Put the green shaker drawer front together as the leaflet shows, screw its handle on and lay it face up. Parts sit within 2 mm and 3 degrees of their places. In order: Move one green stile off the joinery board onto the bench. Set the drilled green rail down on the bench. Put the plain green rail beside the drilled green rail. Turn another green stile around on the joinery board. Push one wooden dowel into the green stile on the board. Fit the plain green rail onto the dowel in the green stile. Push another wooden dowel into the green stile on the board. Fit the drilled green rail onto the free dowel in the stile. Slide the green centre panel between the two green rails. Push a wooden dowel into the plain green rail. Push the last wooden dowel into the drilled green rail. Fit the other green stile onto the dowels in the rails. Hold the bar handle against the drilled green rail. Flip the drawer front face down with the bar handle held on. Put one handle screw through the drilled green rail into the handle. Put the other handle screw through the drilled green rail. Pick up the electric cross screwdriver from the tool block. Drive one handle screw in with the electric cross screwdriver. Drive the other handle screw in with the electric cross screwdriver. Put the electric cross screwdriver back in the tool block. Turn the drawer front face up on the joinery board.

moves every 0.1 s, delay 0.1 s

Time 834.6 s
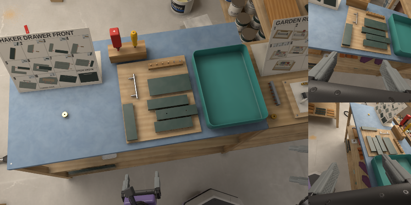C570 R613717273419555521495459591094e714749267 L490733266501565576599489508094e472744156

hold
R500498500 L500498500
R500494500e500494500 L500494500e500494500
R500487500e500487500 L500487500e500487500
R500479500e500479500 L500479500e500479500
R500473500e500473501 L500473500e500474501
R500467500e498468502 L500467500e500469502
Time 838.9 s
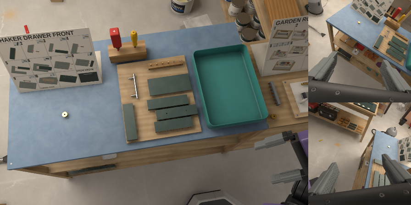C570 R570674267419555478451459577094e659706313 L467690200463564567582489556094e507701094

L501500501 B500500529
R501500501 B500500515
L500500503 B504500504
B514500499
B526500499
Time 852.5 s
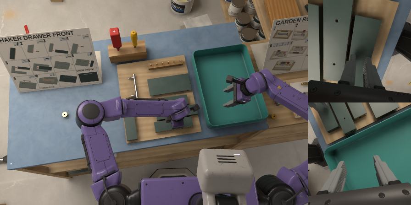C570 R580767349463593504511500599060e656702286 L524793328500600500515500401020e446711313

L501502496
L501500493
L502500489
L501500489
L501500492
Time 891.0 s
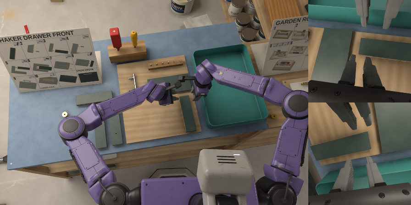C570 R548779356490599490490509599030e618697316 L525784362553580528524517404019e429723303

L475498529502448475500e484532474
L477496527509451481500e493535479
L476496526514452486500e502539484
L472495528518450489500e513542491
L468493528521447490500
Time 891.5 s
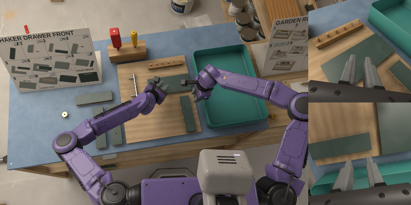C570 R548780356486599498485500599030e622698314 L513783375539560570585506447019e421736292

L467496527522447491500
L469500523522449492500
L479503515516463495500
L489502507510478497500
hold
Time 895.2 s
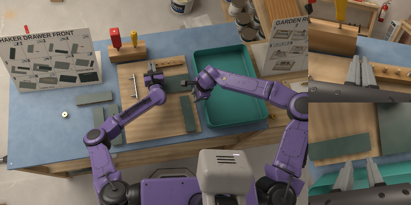C570 R549784356486599498485500599030e622701315 L497788406486530594599500514006e444753300

R502533501 L500477500
R500528500 L501476498499498498500
R497518499 L505480489493491490500e502495504
R496509499 L510485478486483481500e509497507
L517493464478474470500
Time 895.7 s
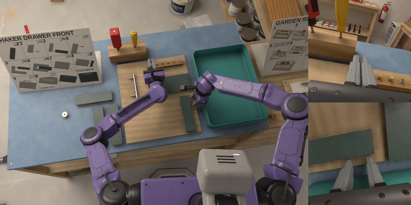C570 R549796357486599498485500599030e621706317 L498779405483534593598495519006e443750301

L523501454473468464500
L528507448470464459500
R499500500 L530509446468463458500
R499500500 L532508445468462457500
L533506444468463457500
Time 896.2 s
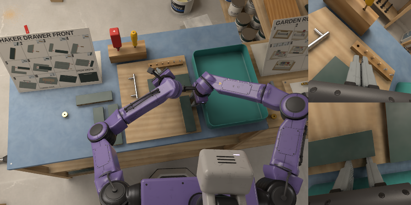C570 R549796356486599498485500599030e620706317 L506780388476571566572468561006e450749305

L535505444468462457500e518518493
L536504444468463457500e515525487
L536502446468463457500e507526483
L536500449469465459500e498524481
L528497463478474471500e496515486
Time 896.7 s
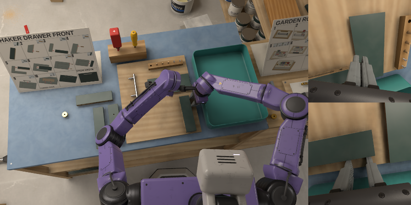C570 R549796357484599499484499599030e622706316 L521782364513598516503483599006e456758300

hold
hold
hold
L503499499500500501500
L502499499
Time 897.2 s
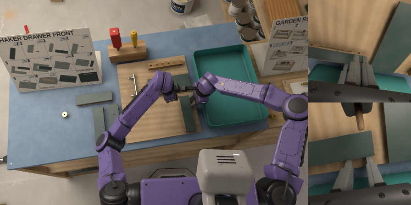C570 R548795357482598499484498599030e623706316 L526782357530595505484500599006e455760298

hold
hold
L498517497e492501497
L495533496e486503492
L494543495e485506489
L494539498e489506489
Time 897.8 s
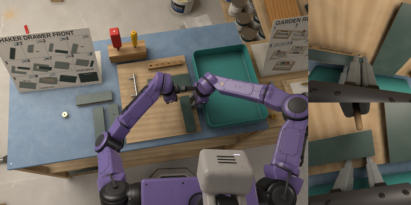C570 R548796356484599498484499599030e621706316 L525788356529595505484500599006e452761296

L496528499e493504493
L498518499e494501496
L500509499
hold
hold
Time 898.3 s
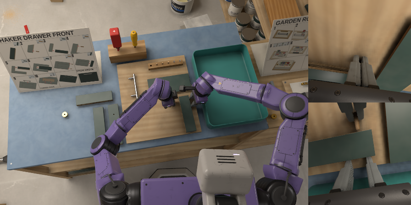C570 R548796356486599498485500599030e620706317 L524797355529595505484500599006e450762294

hold
R500500500500499500500 L501499500
R499501500 L501498501
hold
L501498500
hold
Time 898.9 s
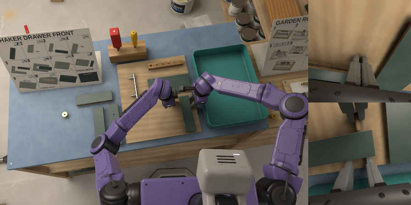C570 R548796357486599498484500599030e620706317 L524797355529595505484500599006e450762295

hold
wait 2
L500501501
L501501502
L503501503
L505501502
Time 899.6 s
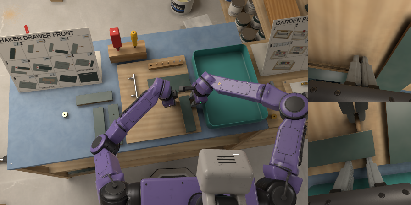C570 R548796356486599498484500599030e620706317 L524797356530595505484500599006e450762295

L506501502
L507500501
hold
hold
hold
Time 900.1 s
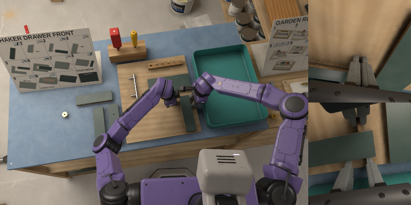C570 R549796357486599498484500599030e620706317 L526797356529596505484500599006e452761296

hold
L505499501
L507499501
L507499501
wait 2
L504499500501500498513
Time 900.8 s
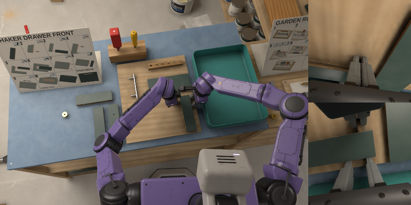C570 R549796357487599498484500599030e620706317 L527797357528596504484500599006e453761296

hold
hold
hold
L497500499499500501500
L485499497498500506500
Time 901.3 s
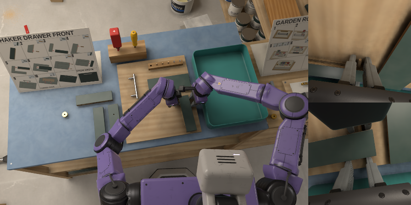C570 R548796356486599498484500599030e620706317 L528797357530595505484500599019e453762296

L473498495498500512500
L473498496498500511500
L482499497499500507500
hold
L498500499
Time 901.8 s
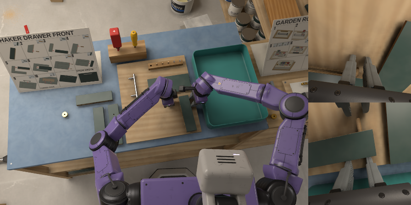C570 R548796356486599498484500599030e620706317 L521796355520598503484500599019e449758298

hold
L500500500500500500481
hold
hold
hold
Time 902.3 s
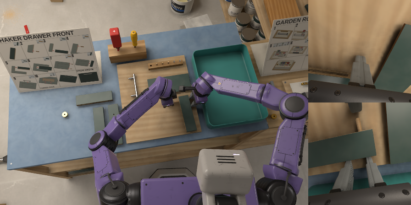C570 R548796356486599498484500599030e620706317 L520797355519598503484500599000e449758298

hold
L506500501
L512500502
L515500502
L514499502
R498499499 L514500502
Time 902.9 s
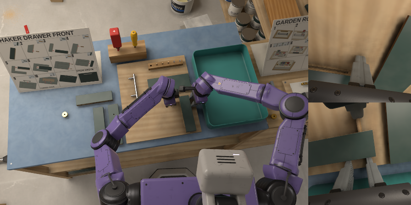C570 R549796357486599498484500599030e620706317 L523797356519598503484500599000e451758299

R493499496 L515500502
R490499494 L515500502
R488499493 L516499501
R486499493 L517499501
R500500500500500500500 L500500500500500500500
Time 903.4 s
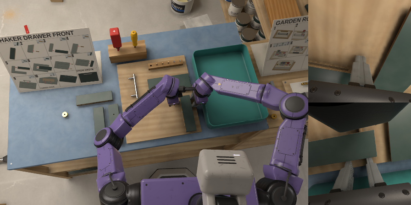C570 R549796356488599499486500599030e620705317 L526797357517599503483500599000e454757301

hold
hold
hold
hold
R500500500
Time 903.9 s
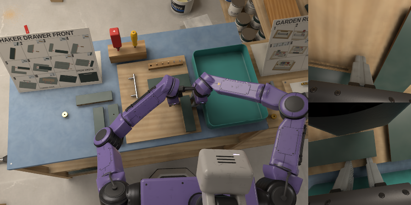C570 R549796356489599498486500599030e619705317 L526797357516599503483500599000e454757301

R499500501501498502500
R497500501501497503500 L499500500
R497500501 L495500499
R498499501 L492498497
L491489497
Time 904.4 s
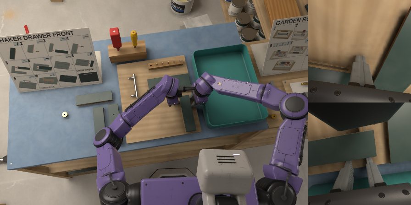C570 R548796356486599498484500599030e620706317 L525796356517599503483500599000e453757300

R499499501 L492478497
L492462498500501500500
L489452496500504500510
L474457491501514501500
L455471484501524503508
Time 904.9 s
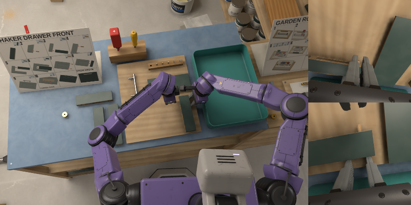C570 R548796357485599498484499599030e620706317 L520783355517598503488499599010e447750303

L437489477502533504500
L428496474502537504510
L425499472502539504500e441481464
L425500472502540504509e445479460
L425501472502540504500
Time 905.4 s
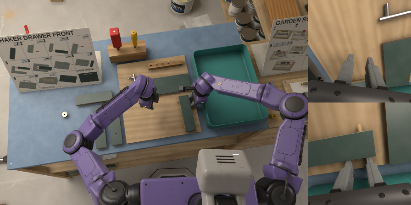C570 R548796357486599498484499599030e620706317 L495780346513599500532496595037e428744295

L425501473502540504509
L424501473502540504500
L424500473502540504509
L425500472502540505500
L426500473502539505509
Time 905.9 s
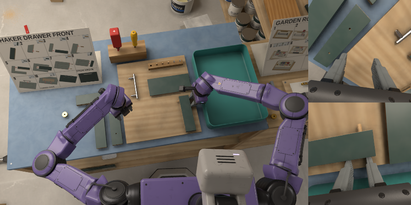C570 R548796357486599498484499599030e620706317 L461780335506600498582496558055e405729270

L426500473502539504500
L429500476502537504500
L449500482501527503500
L473500490
hold
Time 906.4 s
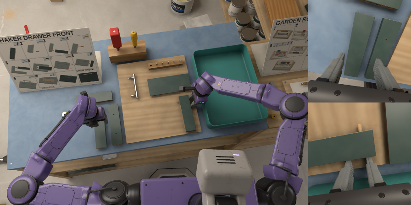C570 R548796357486599498484499599030e620706317 L437780326501600500598499517064e399716253

hold
hold
hold
hold
L500516499
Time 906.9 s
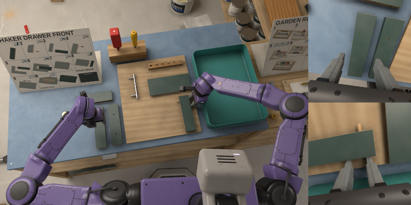C570 R548796357486599498484499599030e620706317 L436780326500600499599500515064e399715252

L500531499500500500497
L501542498
L501541499
L500534499
L500527499
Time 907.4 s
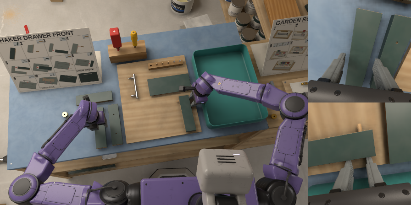C570 R548796357486599498484499599030e620706317 L436794326500600499599500516061e399718253

L500516499
hold
L500502500
hold
L500500500501500500460
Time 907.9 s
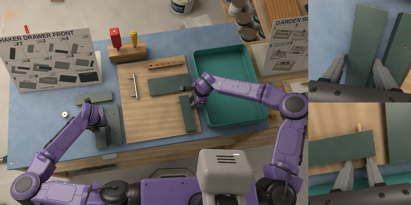C570 R548796357486599498484499599030e620706317 L436798325500600499599500515061e399719254

L500500500500500500460
L500500500500500500460
L500500500500500500490
L500500500500500500490
L500500500500500500490
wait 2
L503478501500498500500
L508459503500495500500
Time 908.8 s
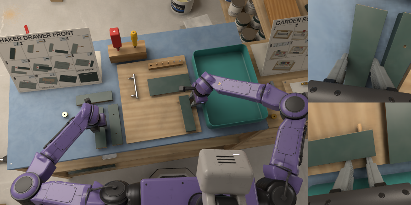C570 R548796357486599498484499599030e620706317 L436798325500600499599500516049e399719254

L525455511500483500500
L544469517500470500500
L561486524499459500500e514534548
L568495529500453500500e521541555
L572499530500451500500
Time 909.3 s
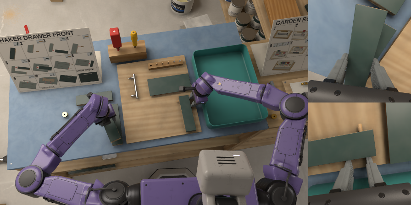C570 R548796357486599499484499599030e620706317 L450785331500600499588500548049e401722261

L572500530500450500500
L573499529500451500500
L573498529500451500500
L573499529501451500500
L570501529501451500500
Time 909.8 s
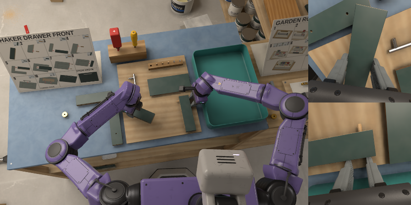C570 R548796357486599499484499599030e620706317 L483785345500600499528501596049e420739290

L560512524501458500500
L547523519500467500500e545525521
L531529511500480500500e532524508
L517527506
L507518502
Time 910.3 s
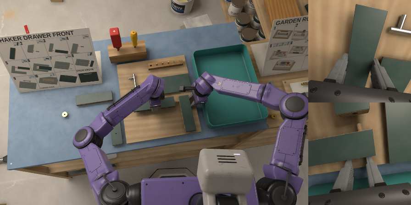C570 R548796357486599498484499599030e620706317 L502793352500600499484501599049e438748299

hold
hold
hold
hold
L500501499501500500500
L502502500501501500500
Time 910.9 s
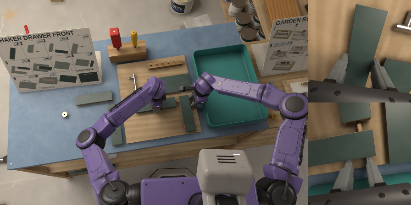C570 R548796357486599498484499599030e620706317 L503796352500600499484501599049e439749299

L505502500
L508501501
L509500501
L509500502
L507500501
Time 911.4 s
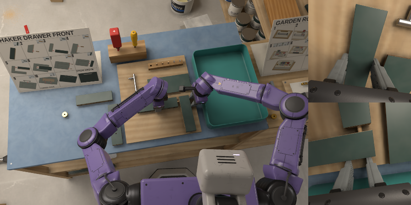C570 R548796357486599498484499599030e620706317 L505796352500600500485500599049e440750299

hold
hold
hold
L506501500
R497500499 L508501501
L511500501
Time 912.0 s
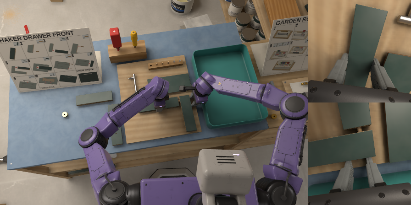C570 R549796357487599499484499599030e620706317 L506796353500600500484500599049e441750300

L512500501
R494499497 L513500501
R491499495 L514501501
R488499493 L514501501
R485499493 L515500501
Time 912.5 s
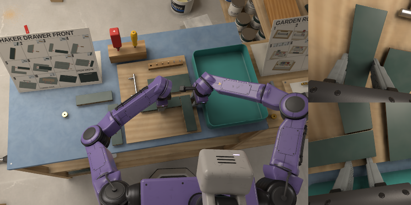C570 R549796356488599499485499599030e620705317 L509796353499600500484500599049e444749302

R483499492
R481499491
R500500501500500500500 L500500500500500499500
hold
hold
